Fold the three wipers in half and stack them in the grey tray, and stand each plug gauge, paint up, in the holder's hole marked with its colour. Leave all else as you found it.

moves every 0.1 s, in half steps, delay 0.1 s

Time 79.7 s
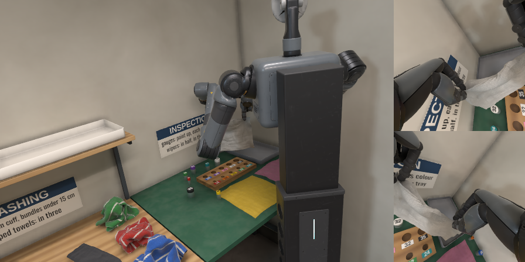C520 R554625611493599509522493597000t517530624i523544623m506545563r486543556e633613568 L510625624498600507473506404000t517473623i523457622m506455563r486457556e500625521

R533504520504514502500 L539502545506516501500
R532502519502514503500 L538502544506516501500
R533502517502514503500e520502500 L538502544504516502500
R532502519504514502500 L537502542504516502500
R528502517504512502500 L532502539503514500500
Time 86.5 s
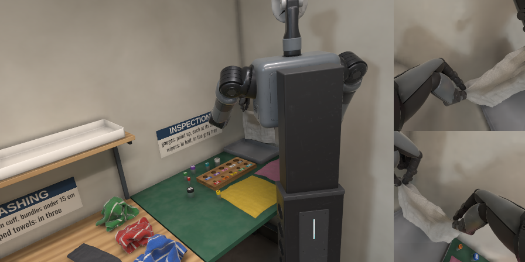C520 R592633637494597524569486572000t517530624i523544623m506545563r486543556e642624553 L563633675502598519423513438000t517473623i523457622m506455563r486457556e517609570

L501500502502500499500
L500500500
hold
hold
hold
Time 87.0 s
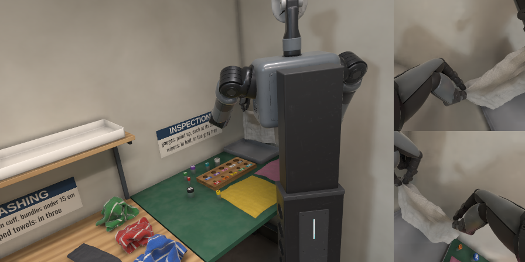C520 R592633638494597524569486572000t517530624i523544623m506545563r486543556e642624553 L563633675502598519423514438000t517473623i523457622m506455563r486457556e517609570

hold
hold
hold
hold
hold
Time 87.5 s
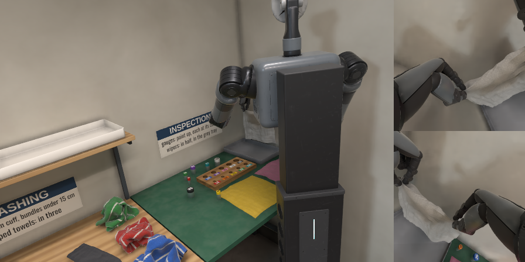C520 R592633638494597524568486572000t517530624i523544623m506545563r486543556e642624553 L563633675502598519423514438000t517473623i523457622m506455563r486457556e517609570

hold
hold
hold
hold
hold
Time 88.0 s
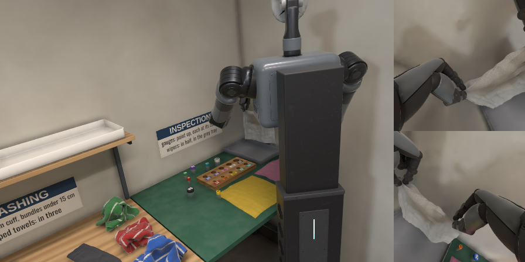C520 R592633638494597524568486572000t517530624i523544623m506545563r486543556e642624553 L563633675502598519423514438000t517473623i523457622m506455563r486457556e517609570

R503502500 L503502500
R504506502 L504506502
R506512505 L506512505
R508518507 L509516506501502502500
R508524507 L509522506
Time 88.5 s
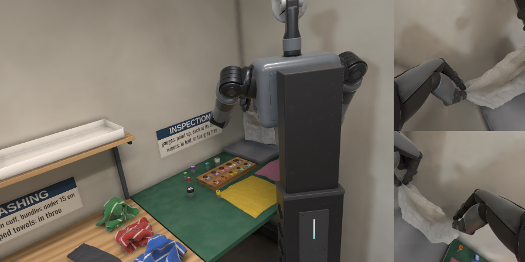C520 R593635638494597524568486572000t517530624i523544623m506545563r486543556e642624553 L564635676502598519423514438000t517473623i523457622m506455563r486457556e518609570

R505528504 L505528504
R499530498 L499530498
R491530492 L491530492
R483526488502500499500 L483526488
R481524484 L479524486
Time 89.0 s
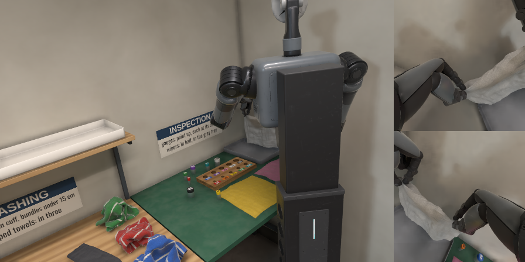C520 R593643638494597524568486572000t517530624i523544623m506545563r486543556e643625550 L564643675502598520422514439000t517473623i523457622m506455563r486457556e519610569

R480522483e498502497 L480522483e496516481
R481522484 L480522483
R481522484 L482522483
R481522484 L481522484
R480522483 L481522484
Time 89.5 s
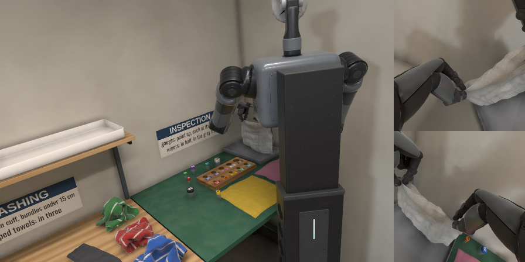C520 R588649634495597525568485571000t517530624i523544623m506545563r486543556e642626549 L558649671502598520422514439000t517473623i523457622m506455563r486457556e516614564

R480522483 L479524486
R481524484 L479524486
R482524486 L481524484
R484524485 L481524484
R484524485 L481524484
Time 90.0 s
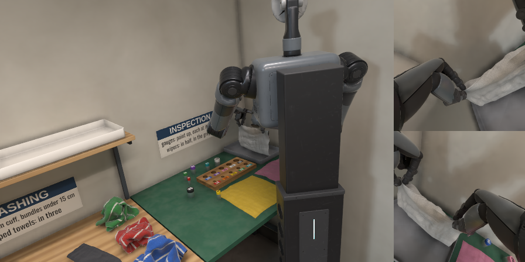C520 R583656630495597525568485571000t517530624i523544623m506545563r486543556e639627546 L553655667502598520422514439000t517473623i523457622m506455563r486457556e513617559

R481524484 L484522485
R481524484 L484524485
R481522484 L482524486
R482524486 L479524486
R482524486 L481524484
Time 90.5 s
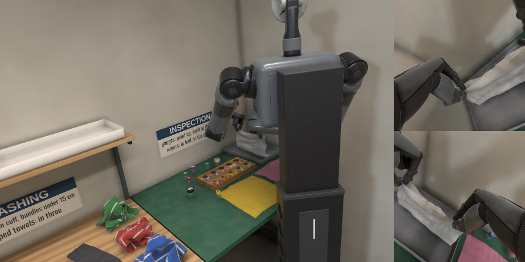C520 R578662626495597525568485571000t517530624i523544623m506545563r486543556e636627544 L548662663502598520422514439000t517473623i523457622m506455563r486457556e511619554

R484524485 L484526485
R482524483 L482524486
R482524486 L482524486
R482524486 L482524486
R482524486e491500502 L482524486
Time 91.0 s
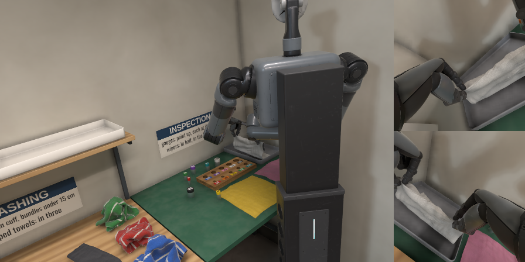C520 R573669622495597525568485571000t517530624i523544623m506545563r486543556e633628542 L543668659502598520422514439000t517473623i523457622m506455563r486457556e509621550

R485522486e498498507 L483522488
R488516491e500496510 L488516491
R492512493e502496509 L492510493
R496508495e503498510 L496508495
L498504497
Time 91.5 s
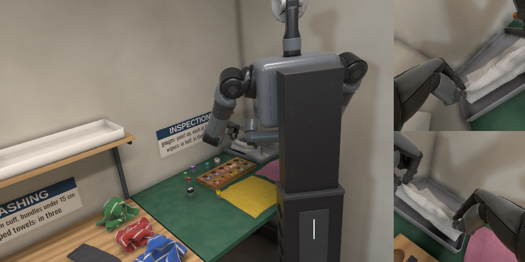C520 R569674619495597525568485571000t517530624i523544623m506545563r486543556e632627543 L540673657502598520422514439000t517473623i523457622m506455563r486457556e507622547

R500500500
L500500500
hold
hold
hold
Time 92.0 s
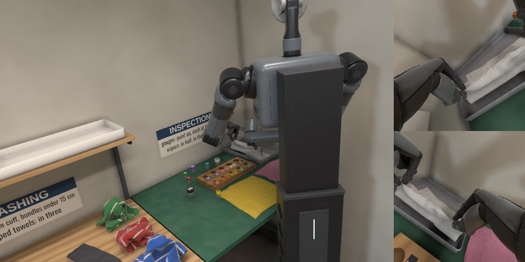C520 R569674619495597525568485571000t517530624i523544623m506545563r486543556e632627544 L539673656502598520422514439000t517473623i523457622m506455563r486457556e507622547

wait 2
R502496503 L504496502
R506492505 L506492505
R512486509 L512484509
R515480514498498501500 L514478512
R519474518 L519472518
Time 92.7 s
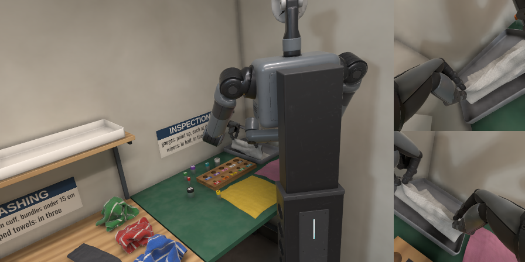C520 R571672621495597525568486572000t517530624i523544623m506545563r486543556e633627545 L541671658502598520422514439000t517473623i523457622m506455563r486457556e508621548

R523470520 L523468520499498498500
R525468524 L524466519
R525468524 L524466519500500500500
R527468522 L523468520
R527468522 L523470520
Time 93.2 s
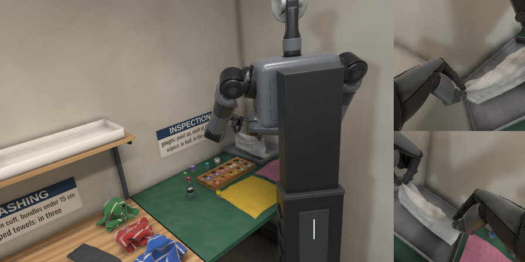C520 R577663626494597524568486572000t517530624i523544623m506545563r486543556e637627547 L547662663502598519423514438000t517473623i523457622m506455563r486457556e510620553

R527466522 L522472519
R525466524e516492518 L522472519
R525466524 L520474517
R526466521 L519478516
R526466521 L519476516
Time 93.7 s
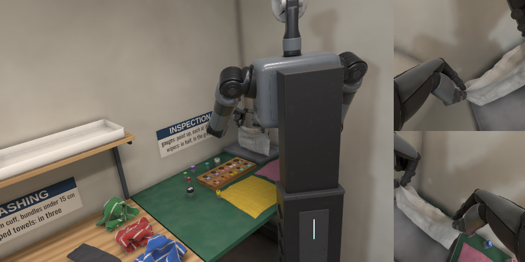C520 R584654633494597524568486572000t517530624i523544623m506545563r486543556e642625550 L553655668502598519423514438000t517473623i523457622m506455563r486457556e513617559

R527468522 L519474516
R529474526 L522472519
R529480526 L524472519
R524490522 L523472518
R519498516 L518476514
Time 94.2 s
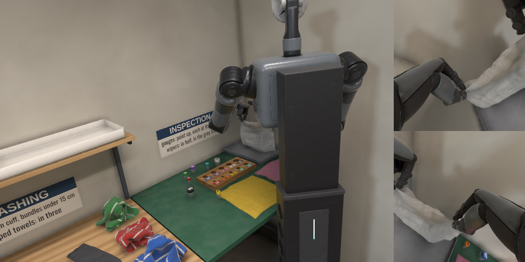C520 R592647639494597524568486572000t517530624i523544623m506545563r486543556e645624553 L559648673502598519423514438000t517473623i523457622m506455563r486457556e516613565

R514502509 L512484509
R506502505 L506490505
R501502502 L504494502
hold
R500500500
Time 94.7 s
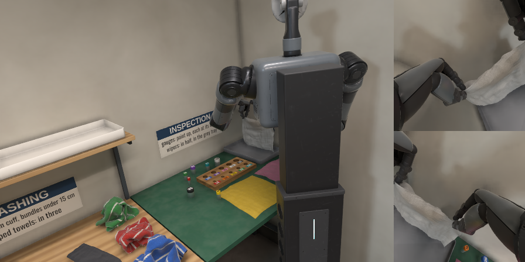C520 R594648641494597524568486572000t517530624i523544623m506545563r486543556e647623553 L561645675502598519423514438000t517473623i523457622m506455563r486457556e518611568

hold
hold
hold
hold
hold
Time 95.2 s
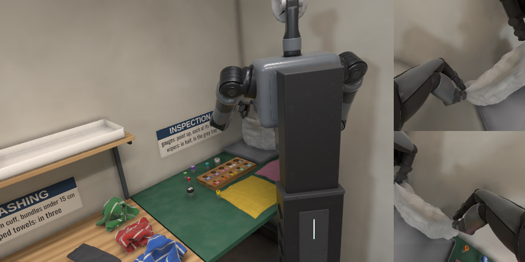C520 R594648641494597524568486572000t517530624i523544623m506545563r486543556e647623553 L561645675502598519423514438000t517473623i523457622m506455563r486457556e518611568

hold
hold
L500500500
hold
hold
